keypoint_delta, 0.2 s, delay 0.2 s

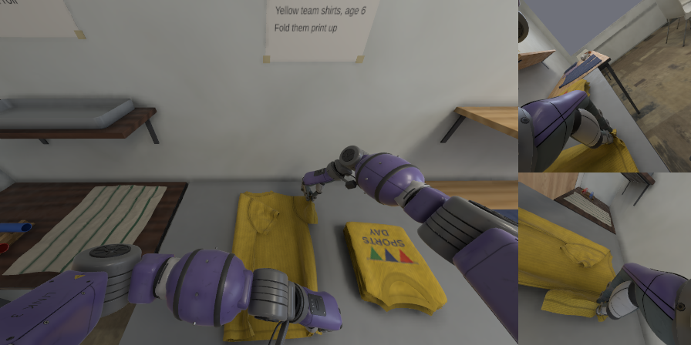R 198 506 452, 3 100 -1, -93 4 37, 0, tips 16 39 125, 22 52 126, 5 49 125, -13 47 122. L 143 549 82, 11 99 0, -99 11 0, 0, tips 15 -37 125, 21 -50 126, 5 -49 125, -13 -47 122. Base. Head 0 40. Camera 583, 0 64 77, 100 0 0

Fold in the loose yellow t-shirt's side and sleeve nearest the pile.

R472477500504501498504501498t504541477i497473487m500489493 L484493500514499499514497499t506457477i497525487m500512494r500500500 B500500500
